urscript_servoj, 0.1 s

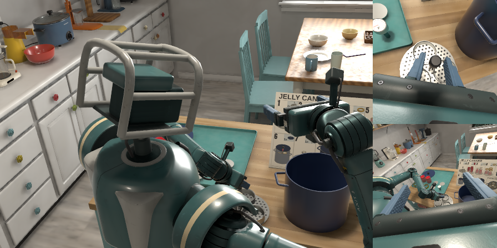R joints 67 63 7 124 -58 79 12, 291 -205 1454, 45 86 -24, 89 -46 1, 110. L joints 71 33 -96 129 -154 96 100, 426 93 1000, 67 5 -74, 8 -100 0, 38. Torso joints 489. Base. Camera -344 -677 1876, 51 69 -51, 78 -63 -8
servoj([1.1670, 1.1029, 0.1176, 2.1719, -1.0088, 1.3777, 0.2024]) # right
rq_move(0) # right
servoj([1.2387, 0.5771, -1.6754, 2.2490, -2.6945, 1.6761, 1.7501]) # left
rq_move(167) # left
set_torso([0.489])
set_base([0.000, 0.000, 0.0000])

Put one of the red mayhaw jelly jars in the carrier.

servoj([1.1682, 1.1033, 0.1173, 2.1712, -1.0081, 1.3781, 0.2025]) # right
servoj([1.2772, 0.5728, -1.6656, 2.2932, -2.6471, 1.7177, 1.7684]) # left
set_base([0.000, 0.000, 0.0001])
